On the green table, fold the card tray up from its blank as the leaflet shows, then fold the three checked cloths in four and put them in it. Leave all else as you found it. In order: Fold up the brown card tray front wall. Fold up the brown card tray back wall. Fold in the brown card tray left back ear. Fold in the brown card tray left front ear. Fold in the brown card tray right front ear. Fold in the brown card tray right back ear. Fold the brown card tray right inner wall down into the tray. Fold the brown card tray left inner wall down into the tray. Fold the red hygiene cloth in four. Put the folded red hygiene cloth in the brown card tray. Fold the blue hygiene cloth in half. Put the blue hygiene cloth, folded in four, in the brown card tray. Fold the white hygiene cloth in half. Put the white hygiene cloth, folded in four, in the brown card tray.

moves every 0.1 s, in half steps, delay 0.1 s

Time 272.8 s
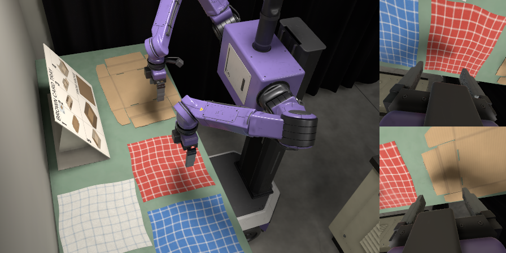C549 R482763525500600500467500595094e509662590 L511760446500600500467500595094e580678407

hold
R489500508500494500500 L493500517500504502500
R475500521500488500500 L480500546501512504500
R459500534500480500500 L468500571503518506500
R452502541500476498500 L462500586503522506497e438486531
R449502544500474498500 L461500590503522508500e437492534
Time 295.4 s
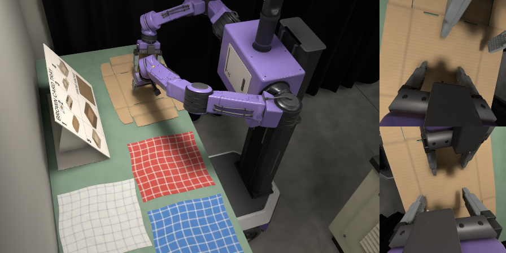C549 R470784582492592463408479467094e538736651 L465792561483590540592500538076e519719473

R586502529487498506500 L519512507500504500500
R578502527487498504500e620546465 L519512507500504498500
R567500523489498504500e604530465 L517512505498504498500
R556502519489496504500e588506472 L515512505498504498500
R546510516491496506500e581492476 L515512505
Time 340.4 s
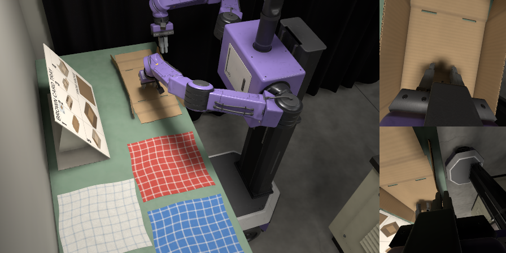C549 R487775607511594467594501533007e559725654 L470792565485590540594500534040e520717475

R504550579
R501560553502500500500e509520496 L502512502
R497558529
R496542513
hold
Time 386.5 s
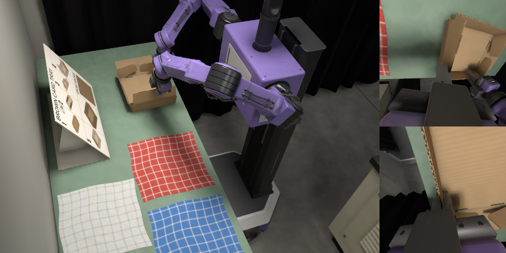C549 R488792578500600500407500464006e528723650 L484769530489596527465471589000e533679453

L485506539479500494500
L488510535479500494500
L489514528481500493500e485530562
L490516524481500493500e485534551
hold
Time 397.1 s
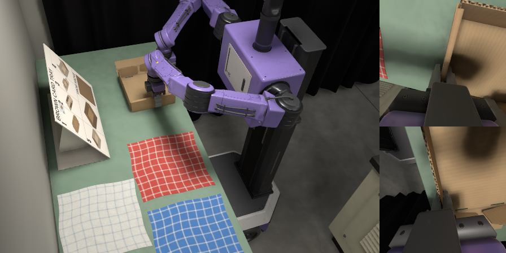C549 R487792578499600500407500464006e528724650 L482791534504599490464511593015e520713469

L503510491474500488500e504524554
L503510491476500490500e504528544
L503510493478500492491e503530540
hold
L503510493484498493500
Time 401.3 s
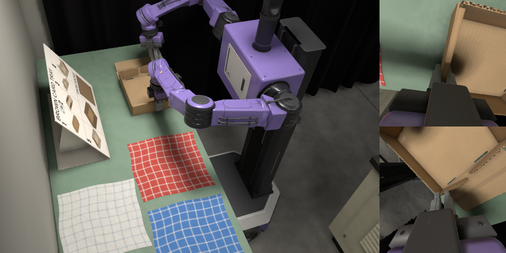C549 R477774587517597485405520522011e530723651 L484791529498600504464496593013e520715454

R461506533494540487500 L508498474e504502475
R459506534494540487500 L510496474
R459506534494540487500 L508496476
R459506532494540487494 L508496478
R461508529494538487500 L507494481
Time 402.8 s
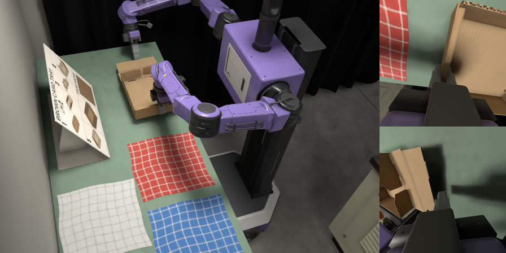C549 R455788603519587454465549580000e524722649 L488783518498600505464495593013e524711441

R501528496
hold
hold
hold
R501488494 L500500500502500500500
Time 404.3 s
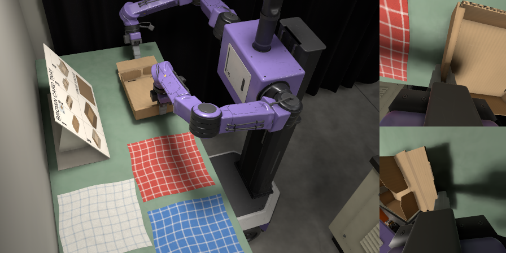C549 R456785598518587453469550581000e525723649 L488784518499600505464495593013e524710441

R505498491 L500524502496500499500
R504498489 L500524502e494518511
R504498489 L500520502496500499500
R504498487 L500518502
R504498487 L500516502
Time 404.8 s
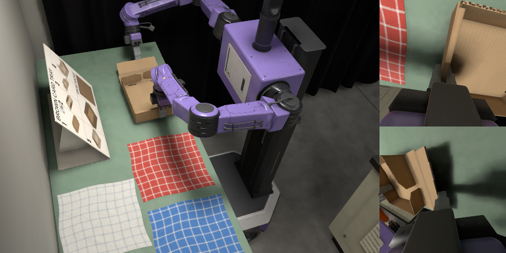C549 R457785596518587454468550581000e525723649 L488789518500600502464498593013e523713443

R504498489 L500512502498500500500
R505496491 L500508500498500498500
R503496493 L500506500493500497500
R503494493 L502504498491500497500
L502504498491500497500
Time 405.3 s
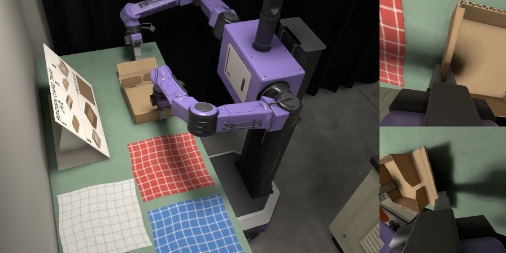C549 R458784595518587454468550581000e525722649 L488791518500600500464500593013e522714445

hold
hold
hold
R501492496
R503484493
R504476487
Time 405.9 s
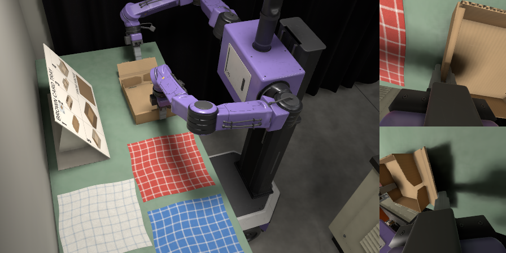C549 R458784594518587453468550581000e525722649 L488791518501600498464502593013e522713446

R505472483
R508470478
R510470474
R511470472
R511472472500500500500
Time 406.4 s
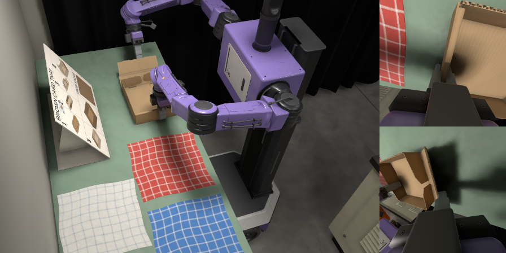C549 R459778591518587454468550581000e526722649 L488791518501600498464502593013e522713446

R511472470505500503500
R512476467511500504500
R513476461515500505500
R515480459519500507500
R516482454520500509500
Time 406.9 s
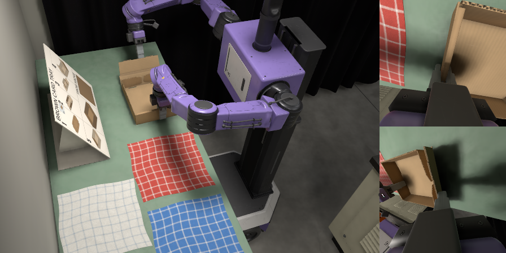C549 R462772584516589458467545583000e526722649 L488791518501600498464503593013e522713446

R518486452522500508500
R518488450522500508500
R518492450521500506500
R518498452519500507500
R517502456520500509500
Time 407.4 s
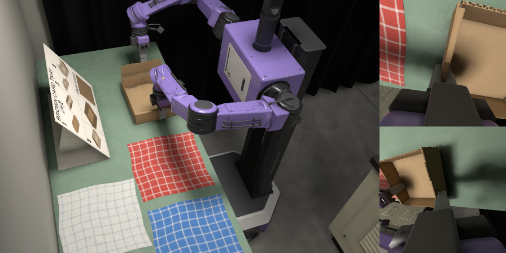C549 R466769574510596473465528589000e520720647 L488791518501600498464503593013e522713446

R515508461522500508500
R512510467522500508500
R511514472521500506500
R508514478519500507500
R505512485e477500486
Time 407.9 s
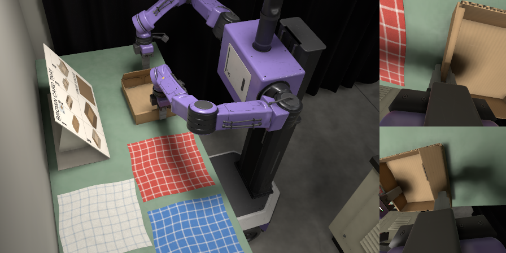C549 R469770566503599489464511593000e512717642 L488791518501600498464503593013e522713446

hold
hold
R502502498500498500500
hold
R500502500500500500518
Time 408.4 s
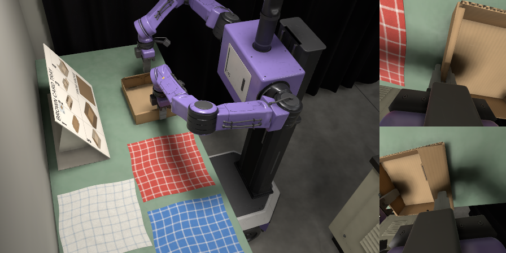C549 R469771564501600495464505593000e509716640 L488791518501600498464503593013e522713446

R499506504504500501500
R495510509509500503522
R494516513509500503500
R495518515504500501515
R493522517
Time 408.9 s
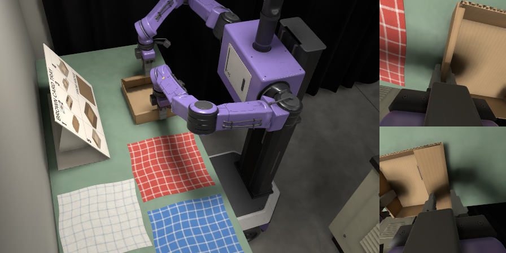C549 R469773565500600499464501593038e509716640 L488791517501600498464503593013e522713446

R495522517502500500503
R496524513
R497524509
R499524504
R500522500
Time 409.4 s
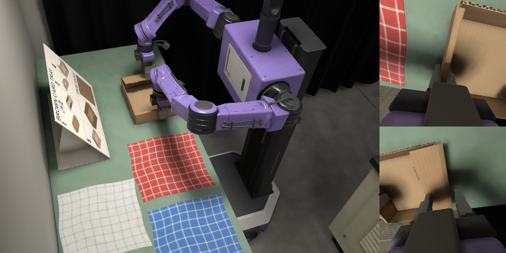C549 R468777568499600500464500593056e510717641 L488791517501600498464503593013e522713446

R502520498
R501520496500500500497
R503520493
R503520491500500500495
R505522491
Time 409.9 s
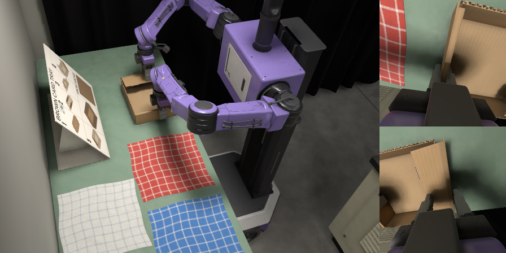C549 R468780567499600500464500593052e509718640 L488791517501600498464503593013e522713446

R503526493
R503528493
hold
hold
hold
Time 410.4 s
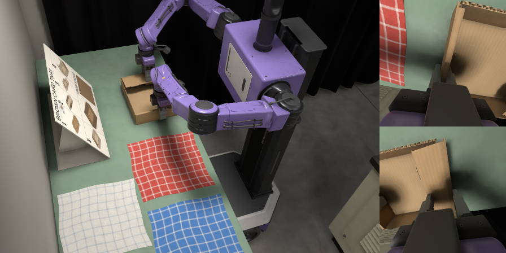C549 R469781566498600502464498593049e508718639 L488791518501600498463502593013e522713446

R502510500504500501500
R500498502513500504511
R497494507513500504500
R495494509507500503511
R496494511500500500500
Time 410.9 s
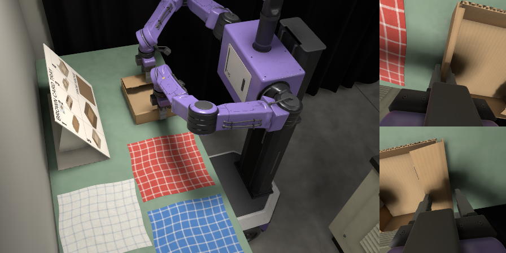C549 R469780566497600508464492593060e506717638 L488791518501600498463502593013e522713446

R495500509493500497500
R497506507485500495500
R499510504476500492500
R498512500472500489500
R500512500470500489500
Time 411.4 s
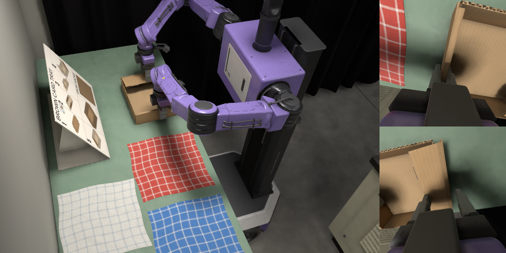C549 R468780568499600501463499593065e510718641 L488791517501600498463502593013e522713446

hold
R498506500489500498500
hold
hold
hold
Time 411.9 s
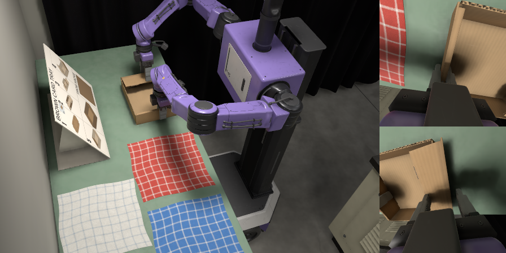C549 R468781568504599487464514592065e514719644 L488791518501600498464502593013e522713446

R501502496502500500490
R502502489502500500485
R504504487504500501500
R505504485507500503500
R504506487509500503500
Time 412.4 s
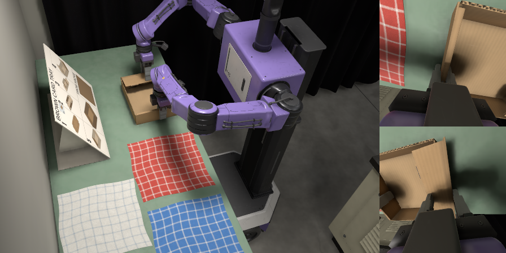C549 R469781567505599487464514592050e513719643 L488791518501600498464502593013e522713446

R503506491509500503500
R500510498509500503500
R500512500509500505496
R498514502511500504500
R498514502511500504500
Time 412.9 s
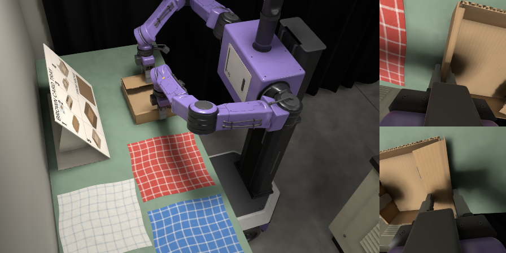C549 R469782565502600493464507593047e510718641 L488791518501600498464502593013e522713446

R498512502
R498508502504500501500
hold
hold
hold
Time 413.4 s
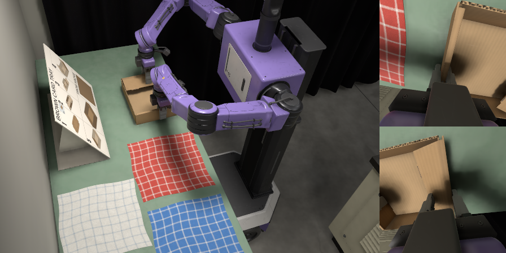C549 R469784566500600498464502593046e509718640 L488791518501600498464502593013e522713446

hold
R498510502502500502503
R499514504504500501500
R497518507504500501497
R497520507504500499492
R495520509504500501500
R496520511504500501496
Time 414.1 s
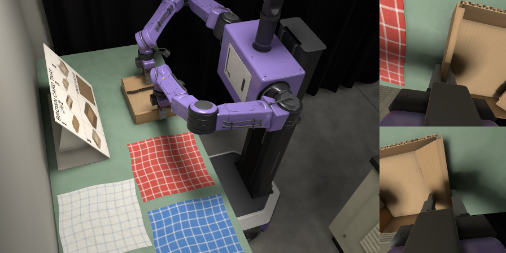C549 R469786566500600500464500593041e508718640 L488791518501600498464502593013e522713446

R496518511507500503500
R496518511509500505500
R495516509509500505500
R497516507509500503500
R497514505508500501500e491508495
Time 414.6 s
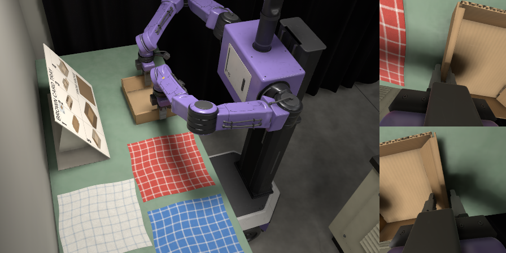C549 R468789568497600504464495593037e507719639 L488791518501600498464502593013e522713446

R499512504506500501500
hold
R498506502502500502500
hold
hold
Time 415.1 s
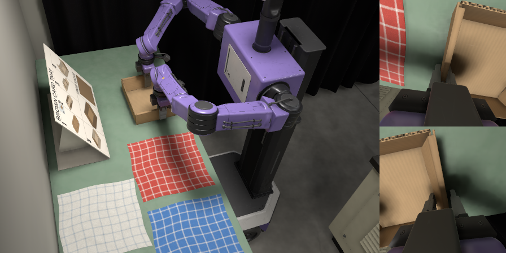C549 R468791568497600507464492593037e506720638 L488791518501600498464502593013e522713446

hold
R498502502502500500489
hold
hold
R497500505
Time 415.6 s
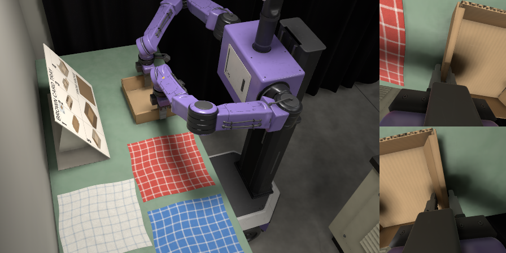C549 R468791568497600507464492593029e506720638 L488791518501600498463502593013e522713446

R497500505502500502490
R497500507
R495502507504500501490
R495502509
R495504509507500503490
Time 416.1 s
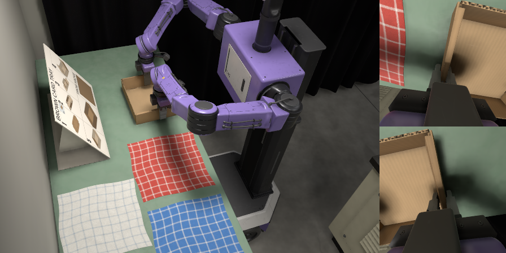C549 R468790569498600505463495593020e507720639 L488791518501600498464502593013e522713446

hold
R497502507
hold
R497502505
R497502505507500503504
hold
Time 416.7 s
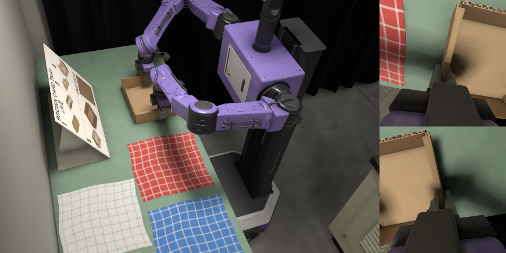C549 R468791569497600506463494593015e508720639 L488791518501600498464503593013e522713446

R497504507509500503492
R495504507513500506500
R495506507517500507504
R495506509522500508500
R495508509524500508500
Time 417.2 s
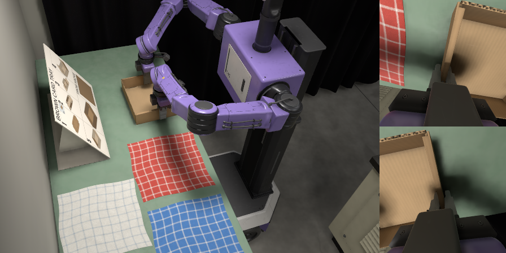C549 R468791570496600509464490593014e507720638 L488791518501600498464503593013e522713446

R495508509524500510490
R495510509524500508500
R495510509522500508500
hold
R495510509
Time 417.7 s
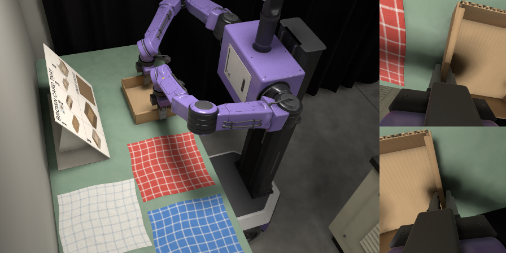C549 R467791570493598517464482592018e504719636 L488791518501600498464503593013e522713446

R495510509515500505500
hold
hold
R497506507506500501510
R497502505500500498506 L500504498498500498510
R498502500491500495500 L500504498498500498503
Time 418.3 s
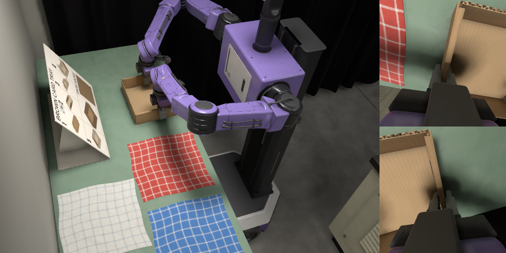C549 R467791570492598518464480591024e503719636 L488791518501600498464503593013e522713446

R499498496483500495496 L500502500
R503500493474500492500 L502498500498500500503
R503502495472500491500 L502496500
R501502496
R500500498489500496500
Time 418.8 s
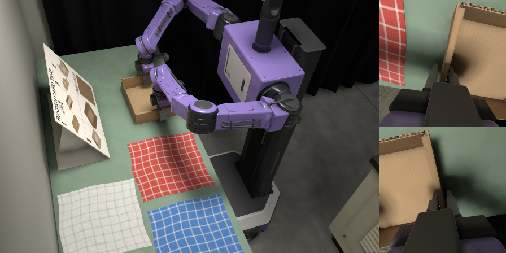C549 R468791570498600504463495593021e508720640 L488792518501600496463504593024e522713447

hold
hold
hold
hold
hold
R500496498e500498500 L500496500e498500500
